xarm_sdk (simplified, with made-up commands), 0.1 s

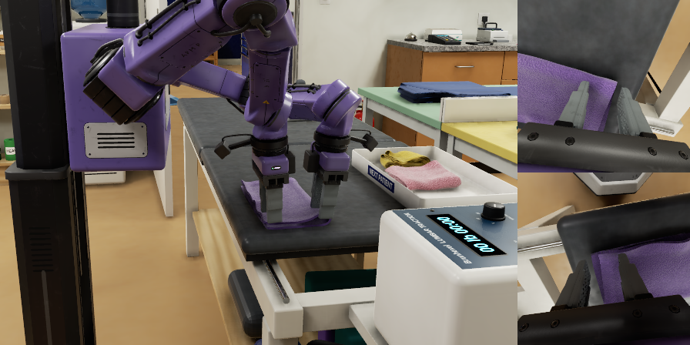R 328 -129 35, 6 9 -99, -12 99 9, 41. L 431 -117 35, -8 8 -99, 12 -99 -9, 41. Base. Camera 180 -1250 439, 10 95 -28, 99 -11 1
right.set_servo_cartesian([327.8, -128.8, 34.5, 175.1, 3.8, -173.2])
right.set_gripper_position(368)
left.set_servo_cartesian([430.8, -116.5, 35.2, -175.1, 3.7, 7.5])
left.set_gripper_position(371)
base.move(0.0, 0.0, 0.0)

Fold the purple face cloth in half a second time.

right.set_servo_cartesian([328.7, -128.5, 14.5, 174.8, 4.1, -171.8])
left.set_servo_cartesian([428.4, -113.8, 15.2, -175.0, 4.0, 8.6])
